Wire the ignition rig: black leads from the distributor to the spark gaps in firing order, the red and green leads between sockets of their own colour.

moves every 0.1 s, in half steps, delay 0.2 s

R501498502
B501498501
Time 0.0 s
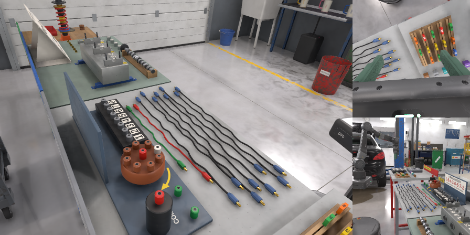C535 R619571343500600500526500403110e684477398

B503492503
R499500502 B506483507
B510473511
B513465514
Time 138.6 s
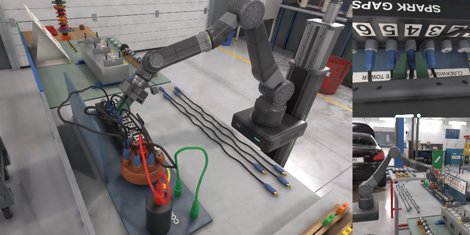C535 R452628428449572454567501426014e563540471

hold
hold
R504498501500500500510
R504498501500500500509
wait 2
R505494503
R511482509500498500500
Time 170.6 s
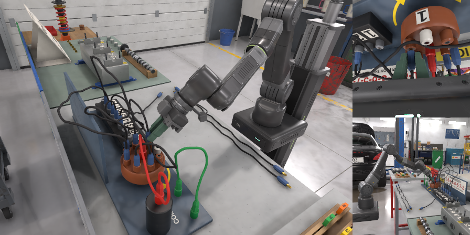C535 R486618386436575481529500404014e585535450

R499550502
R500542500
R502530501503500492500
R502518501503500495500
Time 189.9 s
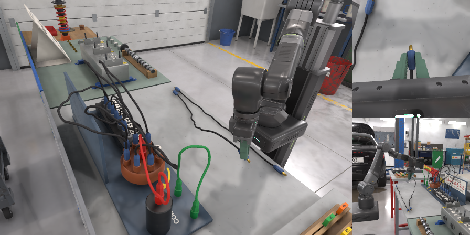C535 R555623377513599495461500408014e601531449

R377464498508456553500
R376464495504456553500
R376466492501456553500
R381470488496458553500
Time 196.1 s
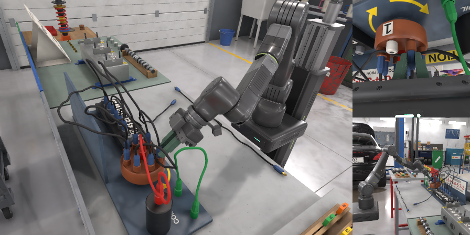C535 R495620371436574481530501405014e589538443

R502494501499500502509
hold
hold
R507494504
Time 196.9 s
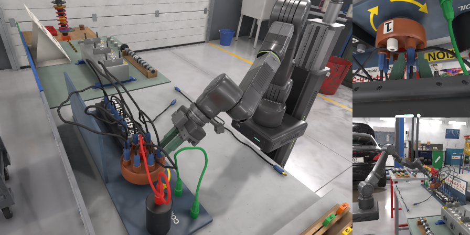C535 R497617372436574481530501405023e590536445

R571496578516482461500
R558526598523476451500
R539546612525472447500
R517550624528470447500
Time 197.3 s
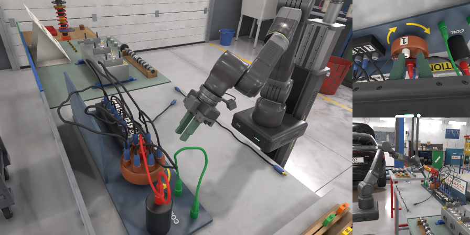C535 R511613385456588482541502409023e597529455

R495542631533470447500
R480534635536470449500
R472526637539472452500
R466520638543472454500
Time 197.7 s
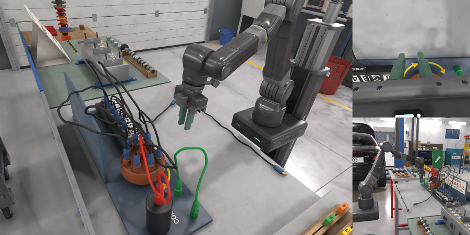C535 R513623411494600497560501420023e590529460

R462516640545472458500
R459516641545470460500
R459514641549470463500
R466518635549472465500
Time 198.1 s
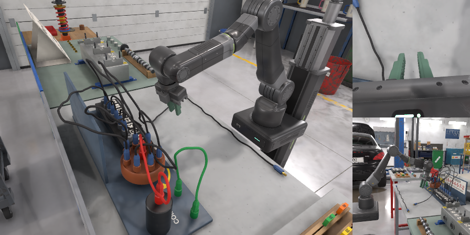C535 R505627440523593528576501435023e573538458

R474522627546476470500
R485524605538480479500
R496524574525486488500
R501516542513492494500
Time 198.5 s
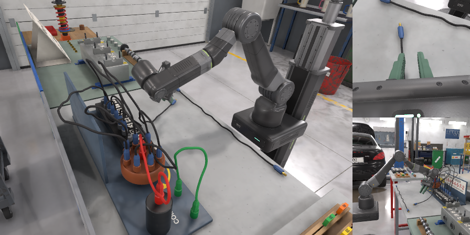C535 R499631467535572561587499451023e558549458

R501508517
hold
hold
hold
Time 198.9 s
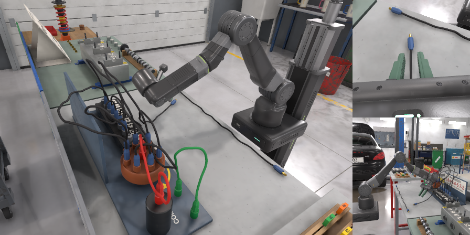C535 R498634474534565568590500456023e555551459

hold
hold
R503498499
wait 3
R507510512
R514522526503500499500
R522534543504500498500
R528544552504500498500
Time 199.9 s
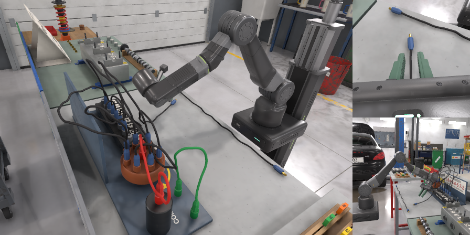C535 R499635475534565568590500456023e555551459

R526542551
R523536542
R516524530
R510514518
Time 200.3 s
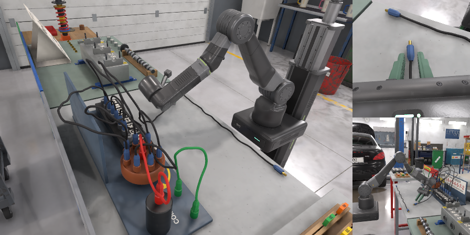C535 R504643485535562570590500456023e554551462

hold
hold
R503498499502500501477
hold
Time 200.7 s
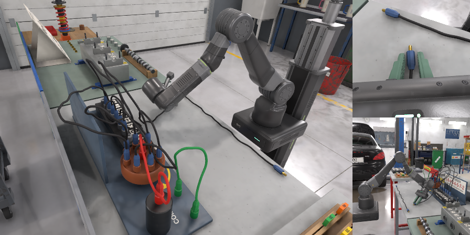C535 R506647489535563570590500456023e553551463

hold
hold
hold
hold
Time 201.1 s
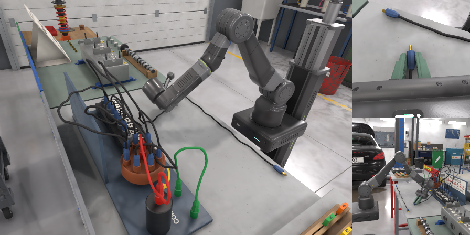C535 R506647489535562570590500456015e553551463

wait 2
R498480499493500503500
R494460498485504509500
R478438497469508518500
R456424495456512523500
R428424493449514531500
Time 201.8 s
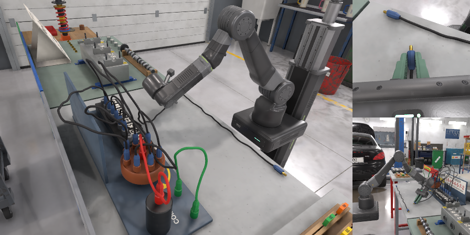C535 R505643489534567567589501455014e556547465

R405432492445514536500
R390442489444514537500
R383448488443514539500
R380456478446514541500
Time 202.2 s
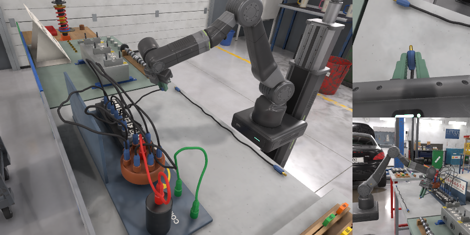C535 R490628487521591535584501446014e562539477

R378460467447514544500
R378472448447514544500
R383482434449514545500
R390494423452514547500
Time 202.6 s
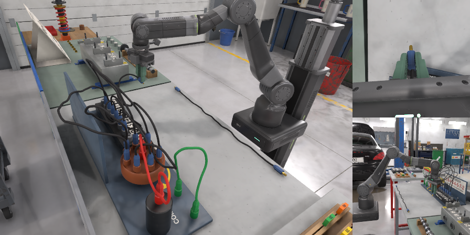C535 R465618483494600495578501437014e559540485

R400504419456514545500
R420518428465512535500
R443528445477508523500
R470528466488504514500
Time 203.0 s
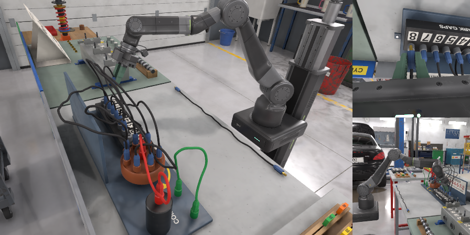C535 R441616468462585464570502429014e554544486

R489524483
R500514493
hold
hold
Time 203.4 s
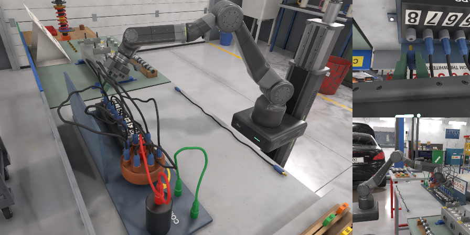C535 R432621460451576457567502426014e550548484

hold
hold
hold
hold
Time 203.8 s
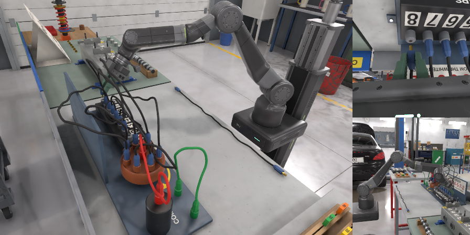C535 R432622460451576457567502426014e550548484

R504498498
hold
hold
hold
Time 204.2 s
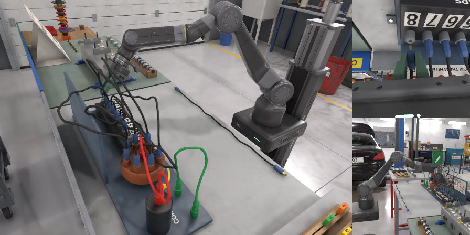C535 R432622460451576457567502426014e550548484

R503502502
R503508502
R503510502
R503510499
R503512499
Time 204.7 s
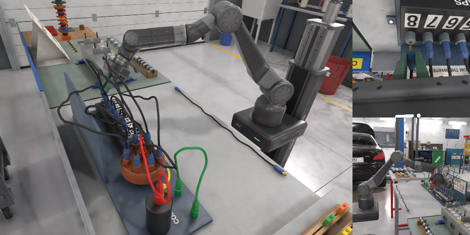C535 R432623460451576457567502426014e550548484

R503516499
R503518499
R503526499
R503534499502500497500
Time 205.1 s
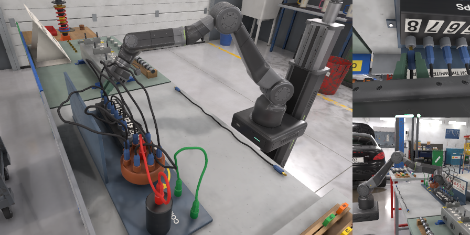C535 R432626460451576457567502426014e549549484

R503536499503500495500
R503544499504500493500
R501550498
R501550498
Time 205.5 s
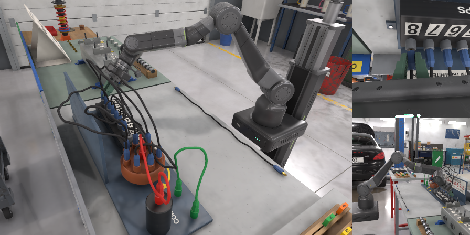C535 R432627460449575457567503426014e548549484

R501542498
R503530499
R503518499503500492500
R503506499502500494500
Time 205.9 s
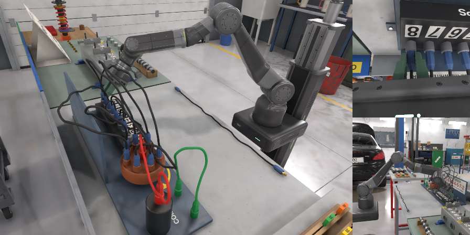C535 R432629460449575457567503426014e548550484

R504496501501498498500
R504492501
R504492501500500500500
hold
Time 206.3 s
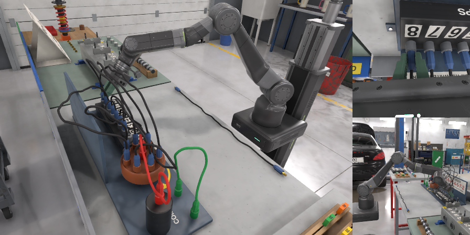C535 R432629460451575457568502426014e548550484

hold
hold
hold
R503496499
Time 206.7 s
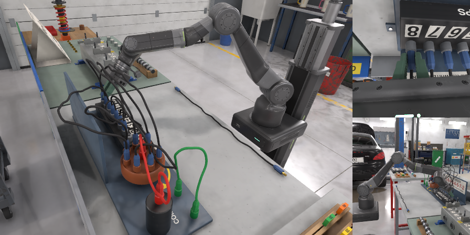C535 R432629460451576457568502426014e548550484

hold
hold
hold
R503498499
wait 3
R503498499500500500510
R503498499500500500509
hold
hold
